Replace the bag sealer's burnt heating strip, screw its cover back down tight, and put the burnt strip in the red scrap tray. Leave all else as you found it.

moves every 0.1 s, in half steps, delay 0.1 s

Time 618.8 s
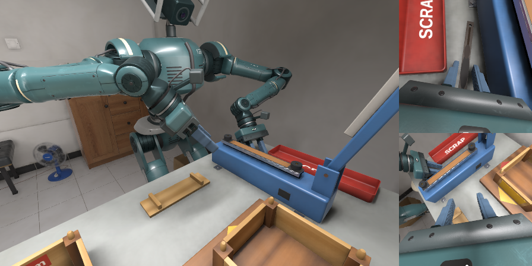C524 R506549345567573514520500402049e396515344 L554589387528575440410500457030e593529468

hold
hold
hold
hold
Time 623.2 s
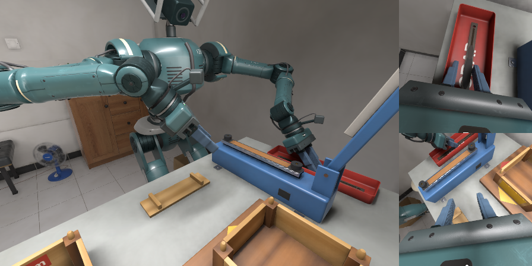C524 R506549345567573514520500402049e396515344 L594588373542575448422500437031e595524468

L499448502
L496424505
L490418512e508454515
L479422524
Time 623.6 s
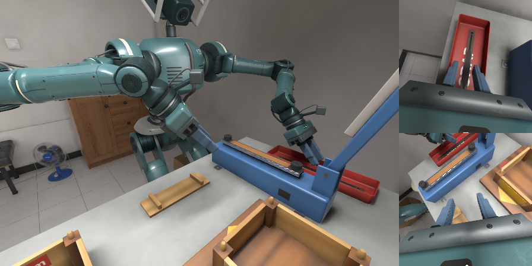C524 R506549345567573514520500402049e396515344 L593577374542575449422500437032e596518471

L470426535
L462438544
L464446545
L477470530
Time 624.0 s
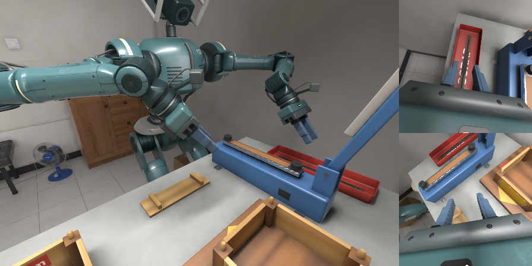C524 R506549345567573514520500402049e396515344 L587564380542575449422501437032e597512475

L491490511
hold
hold
L500500500
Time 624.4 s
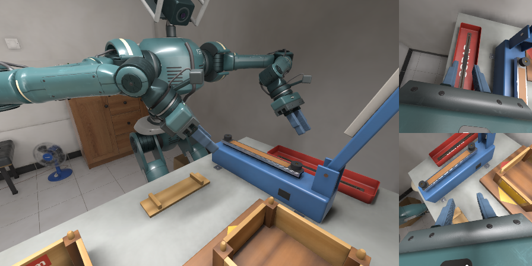C524 R506549345567573514520500402049e396515344 L584560384542575449422501437032e597511478

hold
hold
hold
hold
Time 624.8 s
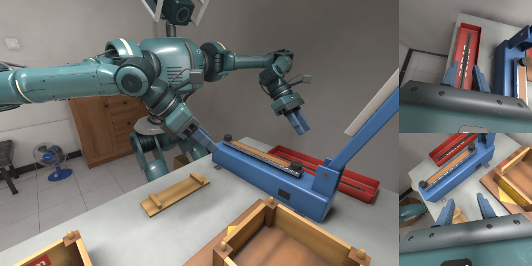C524 R506549345567573514520500402049e396515344 L584560384542575449422501437032e597511478

hold
hold
hold
hold
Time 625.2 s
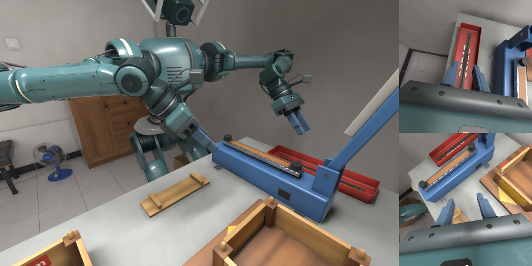C524 R506549345567573514520500402049e396515344 L584560384542575449422501437032e597511478

done
